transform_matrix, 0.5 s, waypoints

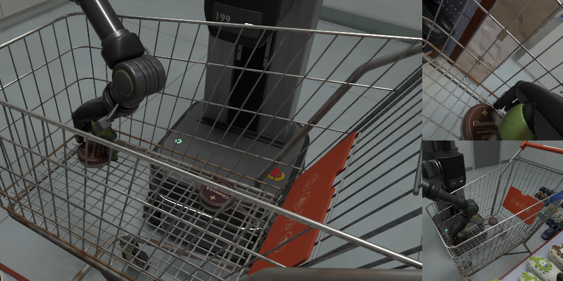R 396 -173 462, 2 1 -100, -17 -99 -2, 52, tips 15 1 113, 17 88 112, 6 50 64, -12 47 58, -26 43 54. Camera 917 255 1017, -73 -26 -63, -39 92 8
matrix: 0.985 -0.170 0.021 0.396 -0.170 -0.985 0.012 -0.173 0.019 -0.016 -1.000 0.462; gripper: 0.052; thumb: 0.015 0.001 0.113; index: 0.017 0.088 0.112; middle: 0.006 0.050 0.064; ring: -0.012 0.047 0.058; little: -0.026 0.043 0.054

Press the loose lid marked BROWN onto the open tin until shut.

matrix: 0.985 -0.170 0.021 0.396 -0.170 -0.985 0.012 -0.171 0.019 -0.016 -1.000 0.470; gripper: 0.061; thumb: 0.015 -0.002 0.113; index: 0.017 0.100 0.109; middle: 0.006 0.050 0.070; ring: -0.012 0.046 0.063; little: -0.026 0.043 0.058
